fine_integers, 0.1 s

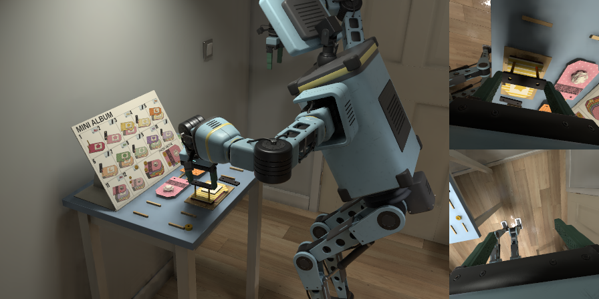R 439 -305 286, 0 0 -100, 0 -100 0, 110. L 389 444 77, -1 -20 -98, 100 -2 -1, 79. Base. Camera -253 1552 813, 41 -80 -44, -89 -45 0
43865,-30489,28632,31414,-1,4,11000,38875,44367,7689,21321,21002,-2253,7908,0,0,0

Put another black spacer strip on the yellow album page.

43867,-30494,28629,31415,-1,4,11000,38874,44813,7489,21316,21017,-2249,6887,-6,-22,2
